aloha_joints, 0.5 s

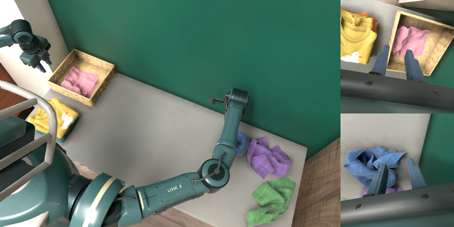R joints 81 50 -81 55 -97 82 -102, 587 -451 896, 12 -1 -99, 95 29 11, 36. L joints 102 61 -94 106 93 -92 -45, 458 301 1001, 10 3 -99, 100 0 10, 30. Torso joints 369. Base. Camera -14 -397 1911, 46 15 -88, 39 -92 5
[1.788, 1.070, -1.638, 1.854, 1.615, -1.614, -0.785, 0.27, 1.413, 0.873, -1.416, 0.962, -1.694, 1.425, -1.776, 0.33, 0.369, 0.000, 0.000, 0.000]

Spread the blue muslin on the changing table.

[1.788, 1.070, -1.638, 1.855, 1.615, -1.614, -0.785, 0.27, 1.381, 0.912, -1.408, 1.008, -1.698, 1.334, -2.069, 0.33, 0.369, 0.000, 0.000, 0.000]
